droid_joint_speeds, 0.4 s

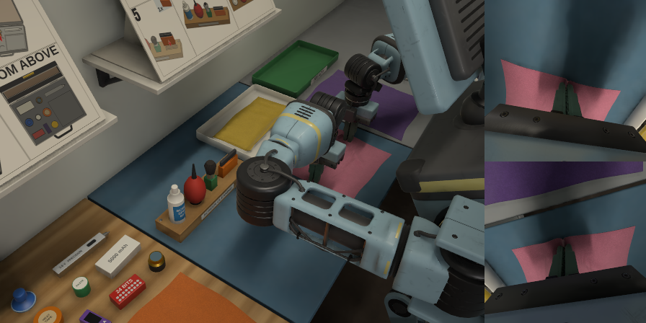R joints 126 58 -98 123 -91 84 -24, 433 -254 794, -2 1 -100, -100 2 2, 3. L joints 121 7 -92 98 87 -88 0, 436 -46 794, -1 -1 -100, 100 -2 -1, 2. Torso joints 296. Base. Camera 152 754 1574, 40 -63 -66, -83 -55 3

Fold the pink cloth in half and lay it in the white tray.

[0.17, 0.06, 0.15, 0.13, 0.03, 0.12, 0.07, 1.00, 0.18, 0.00, 0.11, 0.12, 0.00, -0.12, 0.11, 1.00, 0.000, 0.000, 0.000, 0.000]
